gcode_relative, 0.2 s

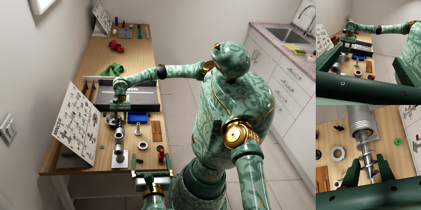R 553 -108 946, -4 53 -85, 100 6 0, 36. L 397 281 1163, 6 -100 0, -100 -6 0, 110. Base. Camera 439 743 1811, -8 -76 -65, -100 3 8

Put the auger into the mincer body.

T1 G91 G1 X-0.1 Y7.2 Z-0.2 A0.0 B0.0 C0.0 S1.0
